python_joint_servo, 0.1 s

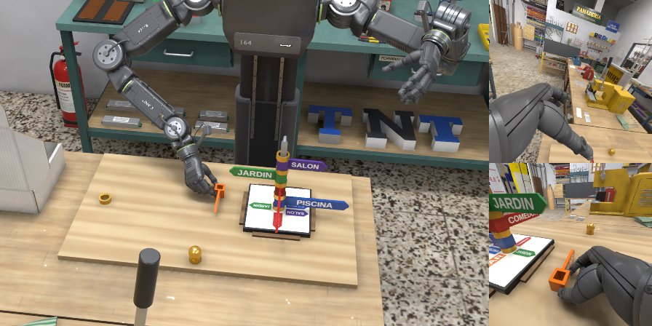R joints 37 56 -82 110 2 -24 112, 445 -108 38, 2 65 -76, 100 -3 0, 13, tips 13 20 104, 14 55 105, 5 36 61, -8 34 54, -18 33 49. L joints 54 65 -16 103 89 -69 63, 545 301 496, 24 -80 -55, -96 -28 0, 81, tips 13 10 103, 18 -89 104, 3 -89 105, -11 -90 102, -24 -88 86. Torso joints 846. Base. Camera 1658 74 1154, -77 -6 -64, -11 99 3
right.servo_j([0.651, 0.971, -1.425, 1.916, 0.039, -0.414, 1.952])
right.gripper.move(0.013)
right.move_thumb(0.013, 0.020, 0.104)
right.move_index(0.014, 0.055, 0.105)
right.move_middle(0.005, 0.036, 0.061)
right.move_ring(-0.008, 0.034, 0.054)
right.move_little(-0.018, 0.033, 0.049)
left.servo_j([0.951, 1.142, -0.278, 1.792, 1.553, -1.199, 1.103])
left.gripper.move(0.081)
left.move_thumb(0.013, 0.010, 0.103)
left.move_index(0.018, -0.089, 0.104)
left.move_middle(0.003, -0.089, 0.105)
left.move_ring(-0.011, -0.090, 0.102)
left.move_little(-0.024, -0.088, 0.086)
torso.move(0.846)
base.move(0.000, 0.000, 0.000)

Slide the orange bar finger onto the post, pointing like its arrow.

right.servo_j([0.721, 1.001, -1.475, 1.932, 0.112, -0.381, 1.905])
right.gripper.move(0.000)
right.move_thumb(0.015, 0.050, 0.093)
right.move_index(0.017, 0.027, 0.092)
right.move_middle(0.005, 0.036, 0.059)
right.move_ring(-0.008, 0.034, 0.052)
right.move_little(-0.017, 0.033, 0.048)
